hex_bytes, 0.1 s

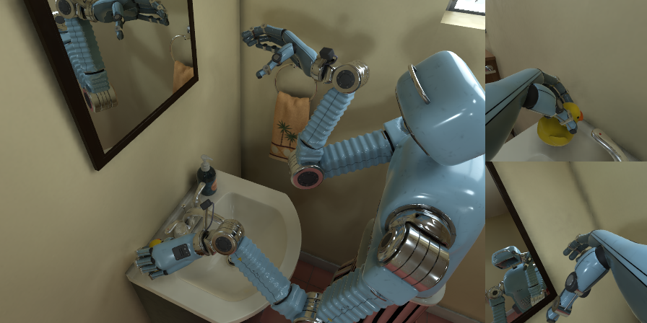R 29 398 789, -93 35 -14, -25 -28 93, 108, tips 16 23 126, 25 155 127, 7 155 127, -11 156 122, -28 156 103. L -243 830 498, -32 73 61, 88 -1 48, 36, tips 16 -62 127, 25 -114 127, 6 -116 128, -11 -117 123, -28 -114 106. Camera 1776, 0 70 71, 100 0 0

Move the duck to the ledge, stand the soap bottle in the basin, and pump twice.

8008008008008008000008008008008008008008008008008008008008008008007EB7EE81680E8037F8CCF800800800800800800800800800800800800800800800
